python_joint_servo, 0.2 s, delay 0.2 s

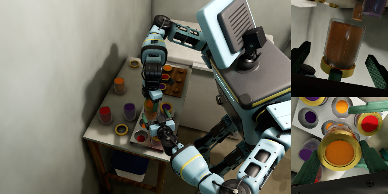R joints 134 24 -100 100 107 -86 63, 470 -72 227, 1 0 -100, -19 98 0, 69. L joints 109 39 -104 110 1 13 77, 463 -38 192, 7 -98 -20, 100 7 0, 100. Torso joints 430. Base. Camera 666 602 1054, -16 -65 -74, -97 23 1
right.servo_j([2.345, 0.415, -1.741, 1.745, 1.876, -1.492, 1.103])
right.gripper.move(0.069)
left.servo_j([1.908, 0.682, -1.809, 1.921, 0.020, 0.235, 1.337])
left.gripper.move(0.100)
torso.move(0.430)
base.move(0.000, 0.000, 0.000)

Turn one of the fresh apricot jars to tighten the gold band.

right.servo_j([2.216, 0.485, -1.803, 1.775, 1.731, -1.410, 0.655])
right.gripper.move(0.058)
left.servo_j([1.953, 0.958, -1.871, 1.974, -0.018, 0.474, 1.318])
